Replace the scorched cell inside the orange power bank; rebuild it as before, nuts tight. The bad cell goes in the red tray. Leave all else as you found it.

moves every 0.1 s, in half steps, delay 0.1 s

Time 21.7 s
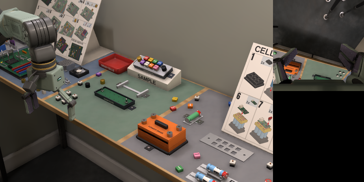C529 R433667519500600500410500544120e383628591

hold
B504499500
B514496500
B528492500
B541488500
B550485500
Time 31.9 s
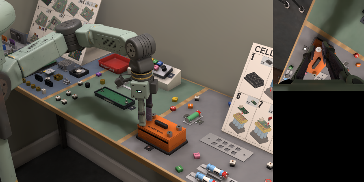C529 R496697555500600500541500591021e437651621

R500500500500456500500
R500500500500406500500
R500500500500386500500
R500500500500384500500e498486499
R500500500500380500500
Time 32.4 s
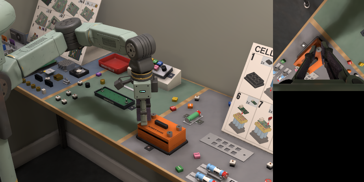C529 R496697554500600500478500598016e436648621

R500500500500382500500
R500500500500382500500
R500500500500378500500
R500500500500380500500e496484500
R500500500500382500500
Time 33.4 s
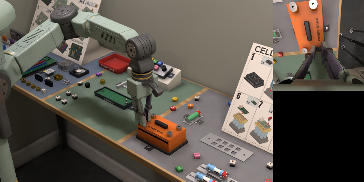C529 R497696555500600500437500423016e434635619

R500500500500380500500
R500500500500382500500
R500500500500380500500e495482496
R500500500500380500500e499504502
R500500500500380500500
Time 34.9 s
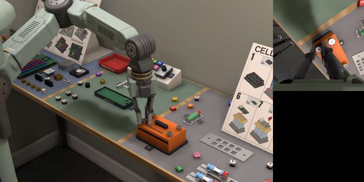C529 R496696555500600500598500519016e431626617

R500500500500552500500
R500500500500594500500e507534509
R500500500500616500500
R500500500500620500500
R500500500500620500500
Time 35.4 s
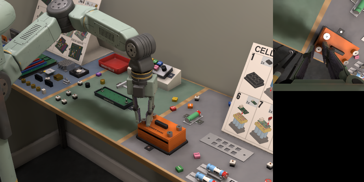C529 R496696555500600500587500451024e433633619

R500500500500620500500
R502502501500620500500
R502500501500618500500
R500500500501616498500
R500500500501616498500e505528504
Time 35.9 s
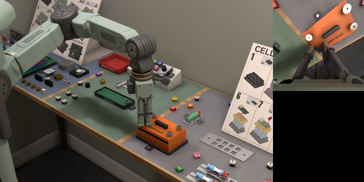C529 R497696555500600500493500400024e434640620

R500500500500618500500
R500502500500620500500
R501500498500618500500
R500500500500618500500
R500500500500618500500
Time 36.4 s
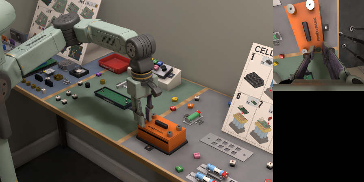C529 R497696555500600500408500461024e436646621

R500500500500620500500
R501500498500616500500e504520500
R500500500500616500500
R500502500500620500500e498486499
R500500500501622498500
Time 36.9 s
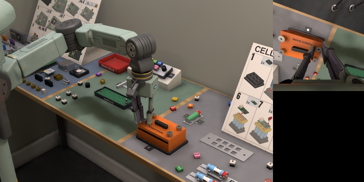C529 R497697555500600500425500566024e436649621

R500498500501618498500
R498500499500618500500
R498502499500620500500
R500500500500612500484
R500500500502572501500
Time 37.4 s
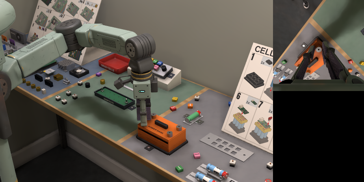C529 R496697554500600499526500597024e436651621

R500500500502518501500
R500500500500456500500
R500500500500406500500
R500500500500384500500
R502500501500380500500e498486499
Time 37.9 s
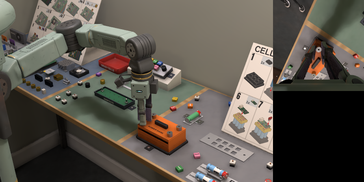C529 R496696554500600500501500600016e436649621

R502500501500380500500
R500500500500380500500
R500500500500382500500
R500500500500380500500
R499500502500380500500e496482499
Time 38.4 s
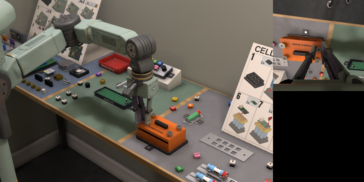C529 R497696554500600500410500544015e435644620

R499500502500382500500
R499500502500382500500
R499500502500380500500
R500500500500382500500
R500500500500380500500
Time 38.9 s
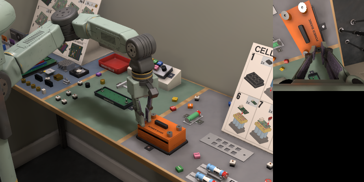C529 R497696555500600500421500438015e434637620

R500500500500380500500
R498500499500378500500e496476494
R498500499500382500500
R498500499500380500500
R500500500500382500500e501496498
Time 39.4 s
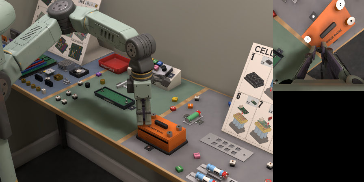C529 R496696555500600500522500402015e432630618

R500500500500382500500e502504501
R500500500500380500500e500500500
R500500500500378500500e500502500
R500500500500380500500
R500500500500388500510
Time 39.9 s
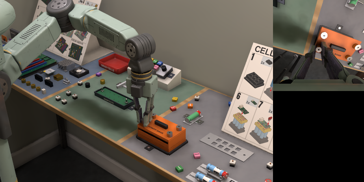C529 R496696555500600500598500478015e432629618

R500500500500434500508
R500500500500486500500
R500500500500548500500
R500500500500594500500e509536510
R500500500500616500500
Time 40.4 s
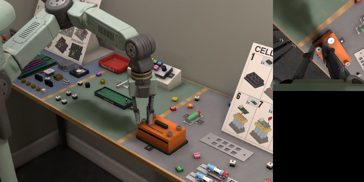C529 R496696555500600500600500493024e432630618

R500500500500618500500
R500500500500618500500
R502500501500618500500
R502500501500618500500
R500500500500618500500
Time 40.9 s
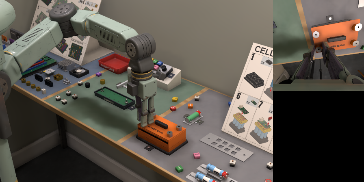C529 R496696555500600500538500408024e434638620

R500500500500620500500
R500500500500620500500
R501500498500620500500e509528499
R500502500500620500500
R502500501500620500500
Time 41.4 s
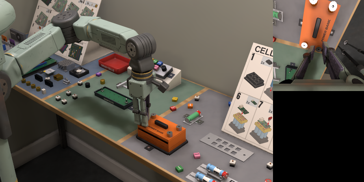C529 R496696554500600500433500426024e436645621

R500500500501618498500
R501500498501618498500
R500500500500618500500
R500500500500616500500
R500500500500616500500e500500500
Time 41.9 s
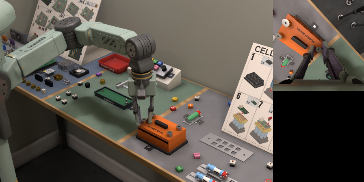C529 R497696555500600500404500527024e436649621

R498500499500620500500e498488499
R500500500500618500500
R500500500500618500500
R500500500500620500500
R500500500500618500500
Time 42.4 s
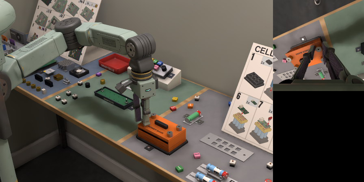C529 R496696555500600500483500598024e436650621

R498500499500610500484
R498500499500574500500
R500500500500528500500
R500500500500506500500
hold
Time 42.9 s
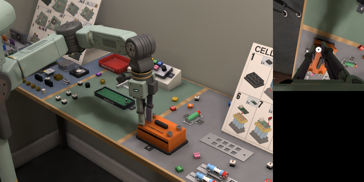C529 R496696555500600499546501589016e437652621

hold
hold
hold
hold
R499500497
hold
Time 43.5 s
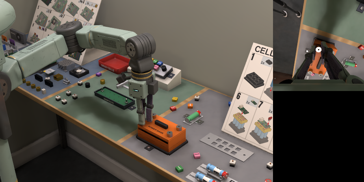C529 R496696555500600499546501589015e437652621

hold
R500500500500450500500
R500500500500400500500
R500500500500382500500
R500500500500382500500e497490501
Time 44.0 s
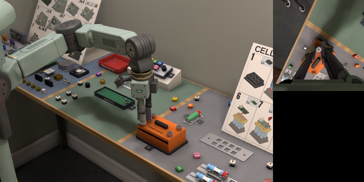C529 R496696554500600500500500600015e436649621

R500500500500382500500
R500500500500380500500
R500500500500380500500
R500500500500380500500
R500500500500380500500
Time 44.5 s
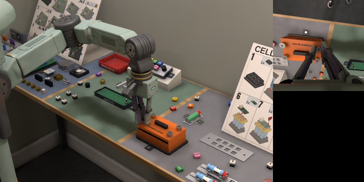C529 R496696554501600500410500544015e435644621

R499500502499382502500
R499500502499382502500
R499500502500382500500
R500500500500382500500
R500500500500382500500e495478496
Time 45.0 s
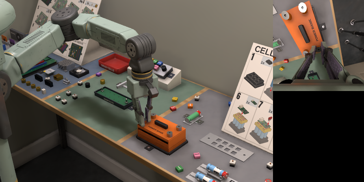C529 R496696555500600500421500439015e434638620

R500500500500378500500
R498500499500382500500
R498500499500382500500
R498500499500380500500
R498500499500382500500e500498500
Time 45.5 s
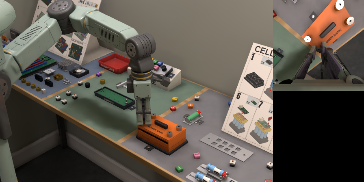C529 R496696555500600500521500402015e432630618

R498500499499380502500e504508501
R498500499499380502500e502504501
R498500499500380500500e503504499
R498500499500380500500
R500500500500388500510
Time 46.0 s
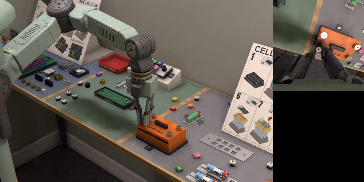C529 R496696555500600500597500477015e432630618

R500500500500432500508
R500500500500486500500
R500500500500548500500e507522505
R500500500500596500500
R500500500500616500500
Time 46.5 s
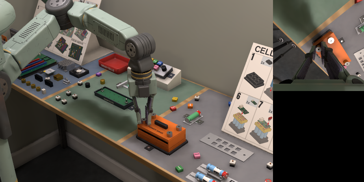C529 R496696555500600500600500493015e432631619

R500500500500620500500
R500500500500618500500
R500502500500618500500
R500500500500618500500
R500500500500616500500
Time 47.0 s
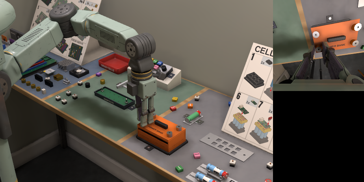C529 R496696555500600500537500407023e434638620

R502500501500618500500e508530501
R502500501500620500500
R500500500500620500500
R501500498501620498500
R501500498500620500500
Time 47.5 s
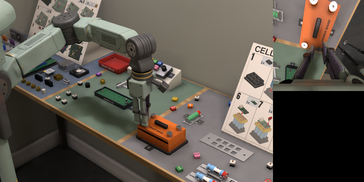C529 R496696555500600500433500426023e435645621

R500500500500618500500
R500500500500618500500
R500500500500618500500
R500502500500618500500
R500502500500618500500e497492501
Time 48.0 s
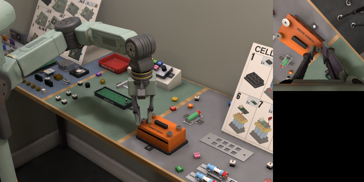C529 R496696554500600500404500527023e436649621

R500500500500620500500
R500498500500618500500
R500500500500616500500
R500500500500616500500
R499500497500618500500e498484499
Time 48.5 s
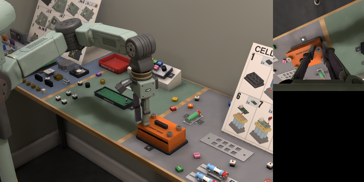C529 R496696555500600500482500598023e437651621

R499500497500612500485
R500500500500574500500
R500502500500520500500
R500500500500456500500
R500500500500406500500
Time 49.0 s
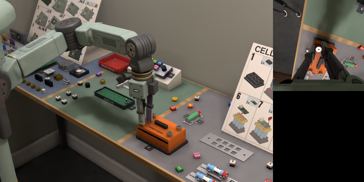C529 R496696554500600500540500592016e436648621

R500500500500384500500
R500500500500378500500
R500500500500382500500
R500500500500382500500
R500500500500380500500
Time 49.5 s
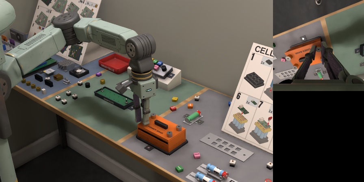C529 R496696554500600500439500579016e435642620

R500500500500380500500
R500500500500380500500
R500500500500382500500
R500500500500382500500
R500500500500382500500
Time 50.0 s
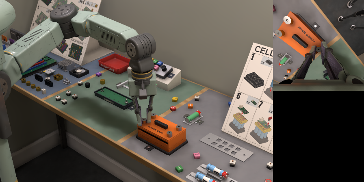C529 R496696555500600500402500478016e433635619

R498500499500380500500
R498500499500382500500e498484495
R500500500500380500500e501498498
R500500500500382500500
R500500500500382500500e502506501
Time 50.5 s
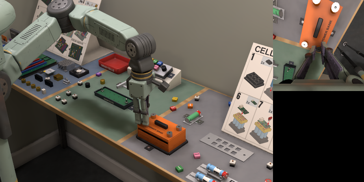C529 R496696555500600500477500403016e432630618

R500500500500380500500
R500500500500382500500e500500500
R500500500500382500500e501508503
R500500500500380500500
R500500500500382500500e500500500
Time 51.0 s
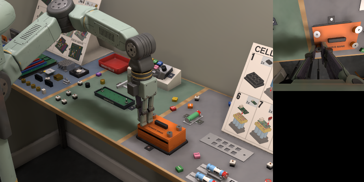C529 R496696555500600500578500437016e432630618

R501500498500380500500e501506503
R500500500500388500500
R500496500500430500500
R498492499500474500500
hold
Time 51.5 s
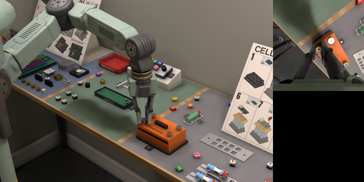C529 R496695554500600500598500519016e432628618

hold
hold
R500484500
R501470503500506500500
R506472522500542500500
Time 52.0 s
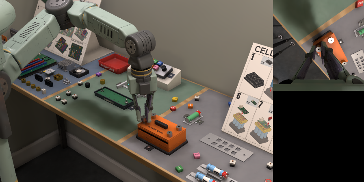C529 R496692555500600500598500518016e431627618

R515480545500582500500
R521492571500598500500
R525498589500604500500
R526502596500602500500e483544528
R528504597501600498500
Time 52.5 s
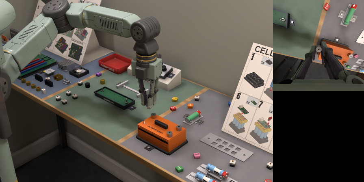C529 R502689574500600499577500436016e427635624

R528512597503602499500
R528520597503604499500
R528530593500602500500
R528536593501604498500
R527540590501604498500
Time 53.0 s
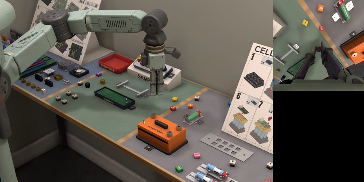C529 R509695600499600499492499400016e424645628

R525542583503604499500
R520546564503604499500
R512550541501596498500
R506544522501562498500
R502532505
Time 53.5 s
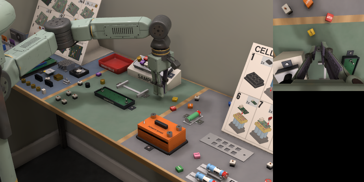C529 R514708615500600500421500439016e425653629

R501518498
hold
hold
R500500500500500500511
hold
hold
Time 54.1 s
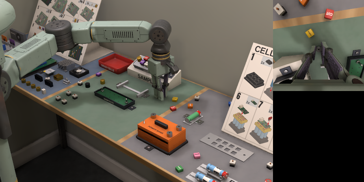C529 R514710615500600500420500440018e425654629

hold
R500496500
R500480500
R499462497500508500500
R497456481500544500500
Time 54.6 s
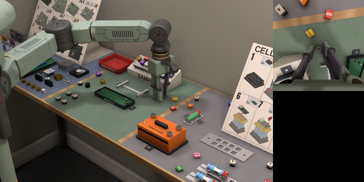C529 R514707615500600500420500441027e425652629

R495460464500580500500
R489466440500600500500
R485472419500602500500e509496495
R484474410500602500500e514496491
R485476408499600502500e518494488
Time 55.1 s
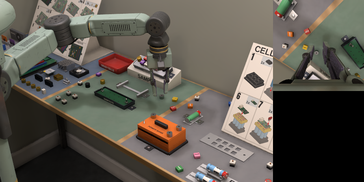C529 R511697600501600500401501516027e426648628

R483474407499600502500e523498485
R483476407500602500500e526496482
R483480407500604500500e523480481
R484486414499602502500e521468478
R486492426499600502500
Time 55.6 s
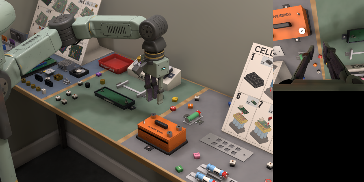C529 R506691575501600500457500590027e432644623

R490496438499600502500
R493500458500586500500
R493500474498568499500
R498500488497538501500
hold
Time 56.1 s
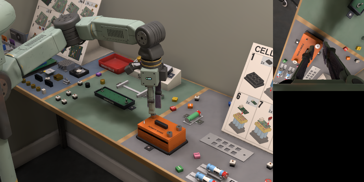C529 R504690562501600500533500594027e436645620

R500500500500502500500
hold
R500500500
R500508500500498500500
R500518500
